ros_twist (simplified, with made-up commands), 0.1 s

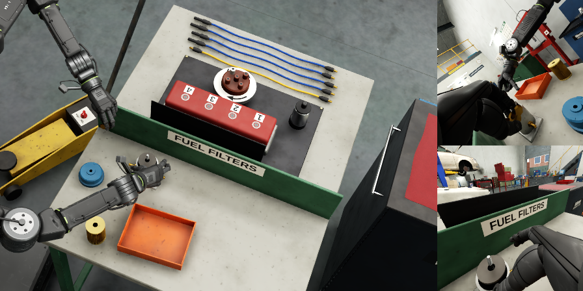R 587 180 132, -33 62 -72, 88 47 0, 81, tips 13 -10 103, 20 89 104, 5 90 106, -8 33 59, -18 32 55. L 422 264 150, 37 -29 -88, -70 53 -47, 11, tips 12 -26 104, 20 -50 106, 5 -49 106, -9 -36 47, -18 -35 43. Base. Camera 849 -733 1800, -4 53 -85, 96 26 12

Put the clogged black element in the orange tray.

right_twist: {linear: {x: -0.021, y: 0.048, z: -0.056}, angular: {x: 0.00, y: 0.00, z: 0.00}}
right_gripper: {position: 0.081}
right_thumb: {thumb_x: 0.000, thumb_y: 0.010, thumb_z: 0.005}
right_index: {index_x: 0.006, index_y: -0.029, index_z: 0.004}
right_middle: {middle_x: 0.000, middle_y: -0.015, middle_z: 0.000}
right_ring: {ring_x: 0.003, ring_y: 0.004, ring_z: -0.010}
right_little: {little_x: 0.000, little_y: 0.000, little_z: 0.000}
left_twist: {linear: {x: 0.000, y: 0.000, z: 0.000}, angular: {x: 0.00, y: 0.00, z: 0.00}}
left_gripper: {position: 0.000}
left_thumb: {thumb_x: 0.000, thumb_y: 0.000, thumb_z: 0.000}
left_index: {index_x: 0.000, index_y: 0.000, index_z: 0.000}
left_middle: {middle_x: 0.000, middle_y: 0.000, middle_z: 0.000}
left_ring: {ring_x: 0.000, ring_y: 0.000, ring_z: 0.000}
left_little: {little_x: 0.000, little_y: 0.000, little_z: 0.000}
cmd_vel: {linear: {x: 0.000, y: 0.000}, angular: {z: 0.00}}
